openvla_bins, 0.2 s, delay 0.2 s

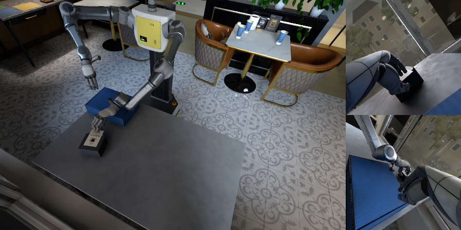R -532 -194 1143, 3 82 58, 36 53 -77, 3, tips 17 41 134, 25 60 136, 7 61 136, -11 61 131. L -463 82 1032, -37 90 24, 37 -9 92, 30, tips 15 -27 134, 25 -74 135, 7 -73 135, -11 -74 131. Base. Camera 947, 6 -65 -76

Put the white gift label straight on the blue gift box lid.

128 128 128 128 128 128 8 128 128 128 128 128 128 128 128 128 128 128 128 127 131 126 128 128 128 74 128 128 128 128 128 128 128 128 128 128 128 128 128 128 128
